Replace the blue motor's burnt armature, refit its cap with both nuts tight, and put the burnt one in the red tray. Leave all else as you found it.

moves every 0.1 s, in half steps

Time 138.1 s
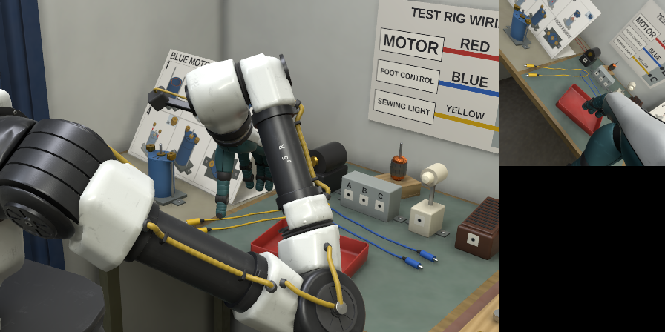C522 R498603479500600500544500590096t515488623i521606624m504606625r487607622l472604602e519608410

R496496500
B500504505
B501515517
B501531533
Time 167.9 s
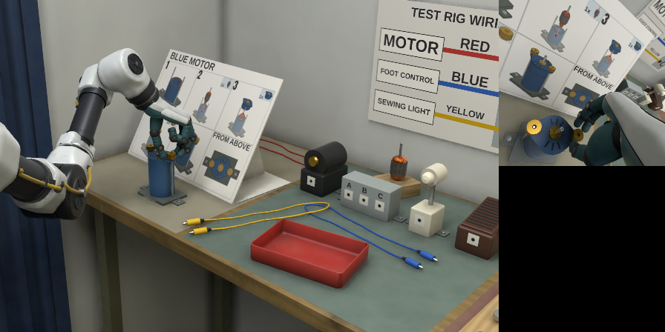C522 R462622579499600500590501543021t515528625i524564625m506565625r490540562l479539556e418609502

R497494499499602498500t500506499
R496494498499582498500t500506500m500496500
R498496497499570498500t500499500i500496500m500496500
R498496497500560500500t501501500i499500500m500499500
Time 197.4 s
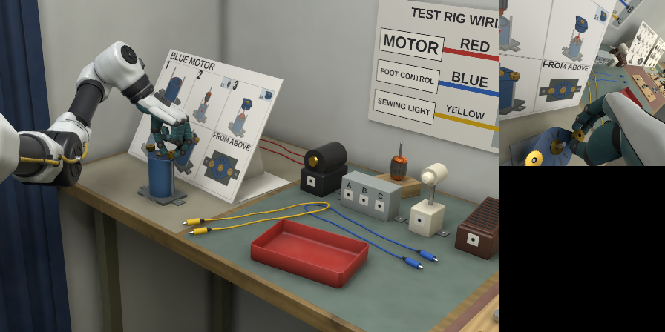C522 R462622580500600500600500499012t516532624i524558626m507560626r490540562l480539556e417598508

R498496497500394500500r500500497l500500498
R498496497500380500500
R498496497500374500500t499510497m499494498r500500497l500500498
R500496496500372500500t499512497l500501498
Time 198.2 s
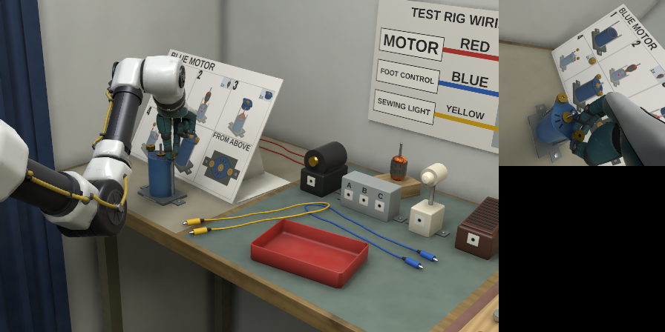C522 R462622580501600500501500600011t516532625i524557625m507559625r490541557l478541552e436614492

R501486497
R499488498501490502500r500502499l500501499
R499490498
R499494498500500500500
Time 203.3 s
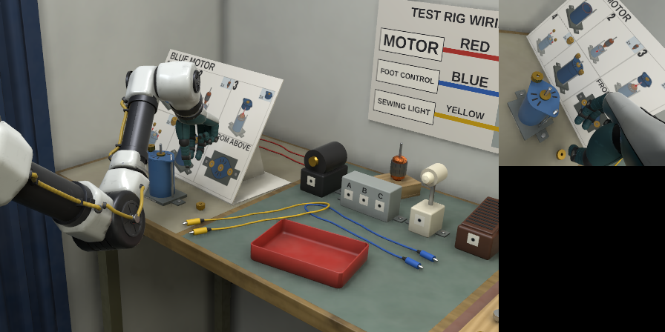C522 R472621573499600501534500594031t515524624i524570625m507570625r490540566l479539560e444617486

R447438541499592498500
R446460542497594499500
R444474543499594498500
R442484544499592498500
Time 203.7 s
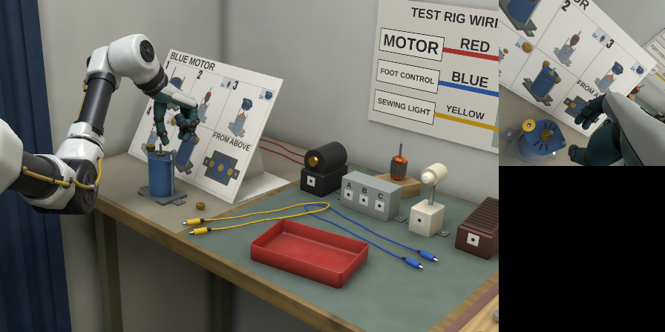C522 R463614581499600500582501557031t515524624i524570625m507570625r490540566l479539560e424609501

R441492545499588498500
R448494538499572498500
R459496529499554498500
R470496520500542500500
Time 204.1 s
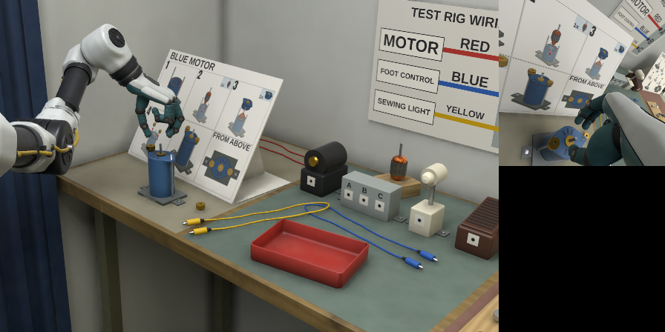C522 R454613588500600499599500516031t515524624i524570625m507570625r490540566l479539560e413594510

R474496518502536499500
R474496518502534499500
R475500517500530500500
R483514510500520500500
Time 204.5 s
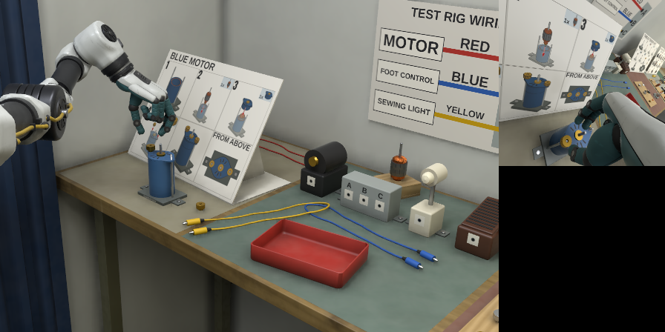C522 R450614592500600500600500495031t515524624i524570625m507570625r490540566l479539560e410580514

R491528501
R497538495
R500532496
R498524497
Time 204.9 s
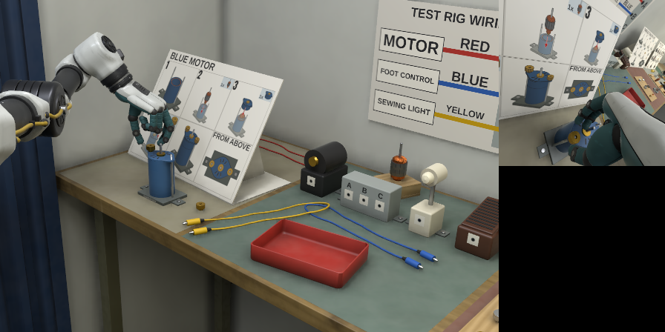C522 R449620592500600500600500493031t515524624i524570625m507570625r490540566l479539560e410578515

R498518497
hold
hold
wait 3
R497496495
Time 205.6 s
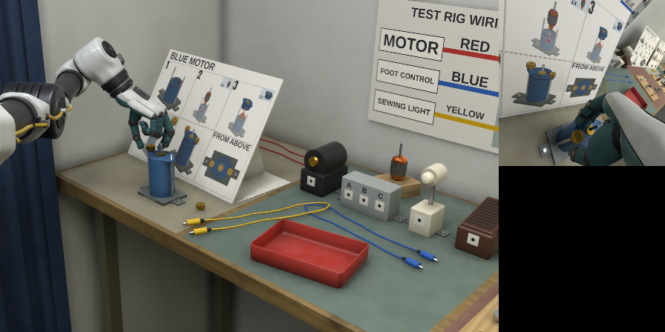C522 R449622592500600500600500493031t515524624i524570625m507570625r490540566l479539560e410579515

hold
hold
R497496495
hold
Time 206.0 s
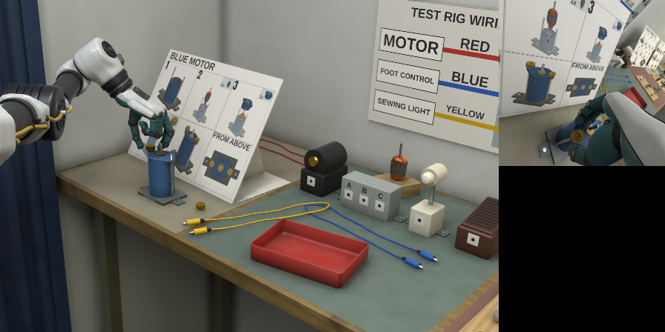C522 R449623592500600500600500493031t515524624i524570625m507570625r490540566l479539560e410580514

hold
Rt500505500i500495500m500495500
hold
Rt500505500i500495500m500495500
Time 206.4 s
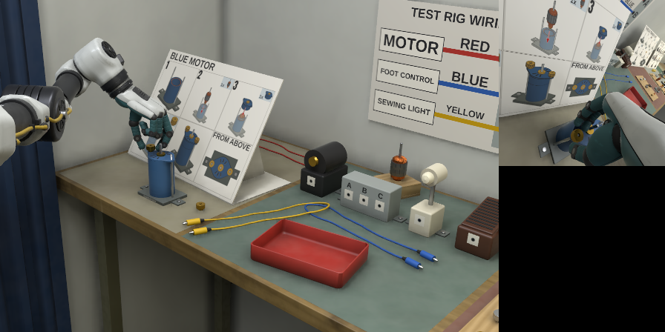C522 R449623592500600500600500493022t515528625i524566626m507566625r490540566l479539560e410580514

Rt500505500i500494500m500495500
Rt500504500i500495500m500495500
Rt500504500i500494500m500495500
Rt500500499i500494500m500495500
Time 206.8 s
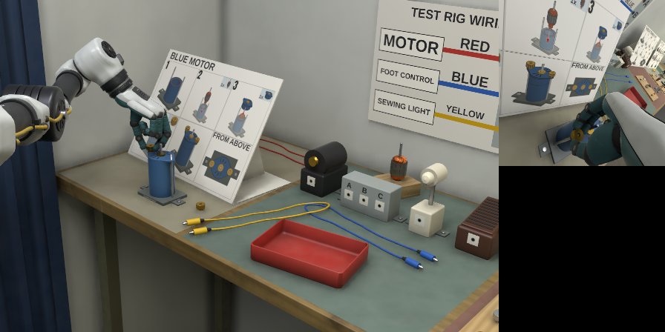C522 R449623592500600500600500493014t515531625i524560626m507561626r490540566l479539560e410580514

Rt500499500i500496500m499500500
Rt501511497i499495498m499496498r500500499l500501499
Rt502522493i498492496m499492496r500500497l500500497
R496496498500496500500t502525492i497491496m500490496
R498496497500480500500t502518494i498492497m500492497r500500497l501500497
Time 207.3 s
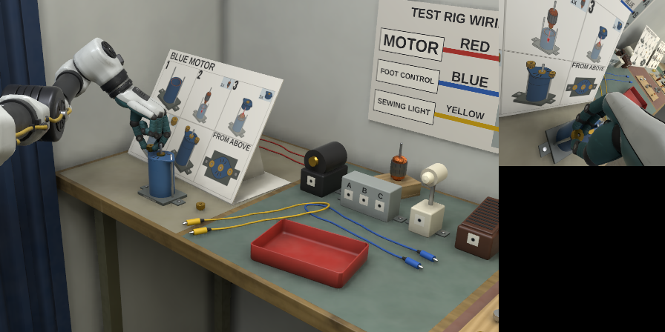C522 R449623592500600499600500494011t515533624i524559625m506559625r490540564l479539557e410581514

R500496496500464500500t502518494i498491497m500491496r500500497l501501497
R500496496500452500500
R500496496502450499500t502519493i498490496r500500497l500500498
R498496497502444499500t501520493r500500497l500500498
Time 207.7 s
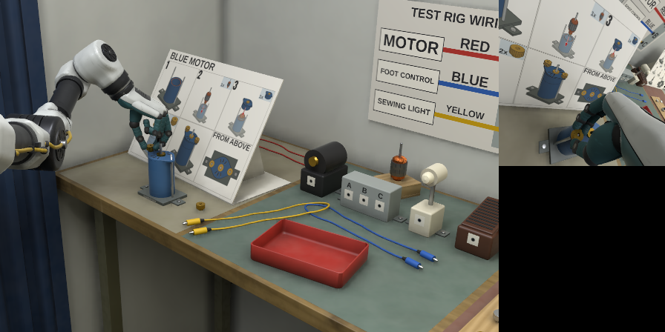C522 R449623592500600500598500521011t516533624i524559625m506559625r490540561l479540555e410594510

R499496498500420500500l500500498
R499496498498396501500t501522492i498489496m499491496r500501497l500501498
R499496498500380500500t501524491i497488496m499490495
R498496497502376499500t501525490i497487495m499489495l500501499
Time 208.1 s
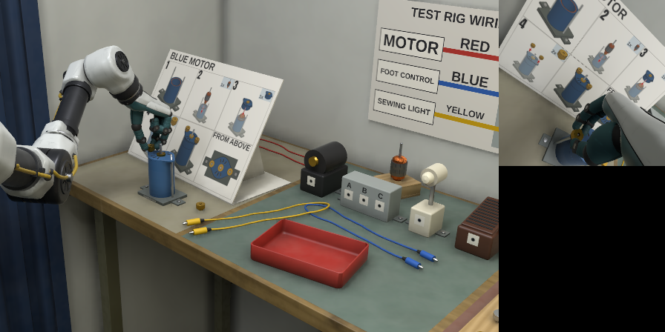C522 R449623592500600499576501565011t516533624i524559625m506559625r490541558l479540552e414606504

R499496498502372499500r499501499l500501499
R499496498500370500500
R499496498498370501500r500501499l500501499
R499496498501378502500
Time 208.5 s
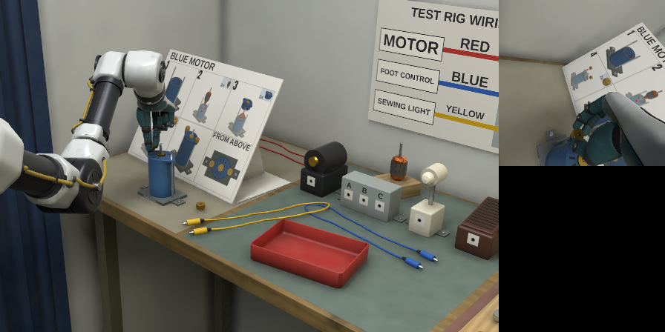C522 R449623592501600499492501600010t516533624i524559625m505558625r490542556l478542551e428607501

R499496498501420502500
R498496497501462502500
hold
hold
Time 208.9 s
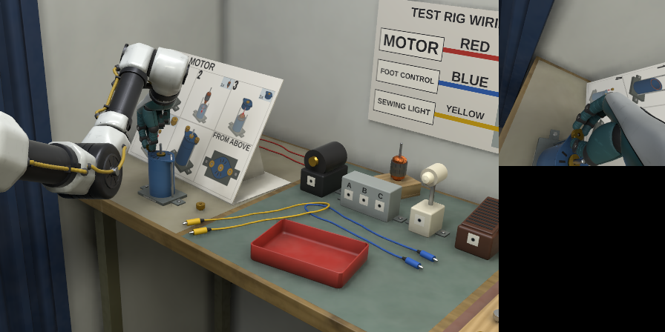C522 R449623592500600500457500590010t516533624i524559625m505559625r490542556l478542551e434602502

hold
Rt500513496i499493498m500495498
R499496498500508500500t500499500i500499500m500499500
R499496498500546500500t500498500i500502500m500502500
R496498498500590500500t500496500i500504500m500504500
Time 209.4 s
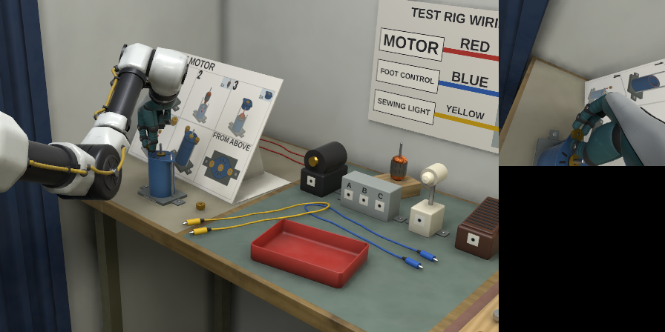C522 R449622592500600500460500592013t516532624i524560626m505559625r490542556l478542551e433603502

R496498498500618500500t500496500i499504500m500504500
R496496498500626500500t500497500m500503500
R497494499499630498500t500499500i500502500m500502500r500499502l500499502
R497496499499628498500t499500500r500499503l500499503
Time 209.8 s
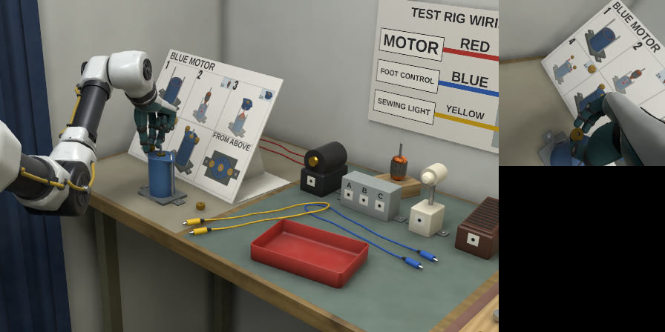C522 R449623592499600500543501590021t516528624i523565626m505564625r490542556l478542551e419609501

R496496500499626498500m501501500r500499507l501498506
R496496498499622498500t499505500i500493499m501496500r500499508l501498507
R496494498501600497500m501495500
R498494497501574497500t500505500i500494500
